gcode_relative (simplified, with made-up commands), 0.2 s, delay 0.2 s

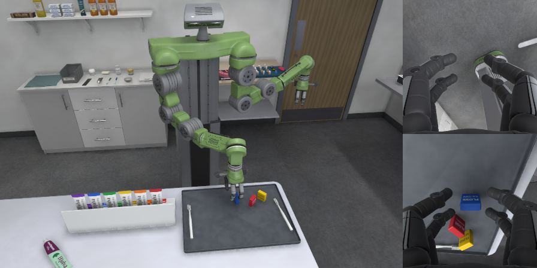R 522 7 70, 0 0 -100, -100 3 0, 50, tips 19 -33 146, 18 33 147, -18 33 146, -18 -33 147. L -15 649 187, 0 0 -100, 86 -51 0, 40, tips 18 28 147, 18 -28 147, -18 -28 146, -18 28 147. Base. Camera 1390 -365 1005, -81 21 -55, 26 97 -1

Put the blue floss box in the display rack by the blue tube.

T1 G91 G1 X0.3 Y-0.2 Z-5.1 A0.0 B0.0 C0.0 S44.9
T1 M100 (thumb) 0.0 3.7 0.0
T1 M100 (index) 0.0 -4.3 0.0
T1 M100 (middle) 0.0 -4.3 0.0
T1 M100 (ring) 0.0 4.9 0.0
T2 G91 G1 X-0.1 Y-0.3 Z0.2 A0.0 B0.0 C0.0 S40.0
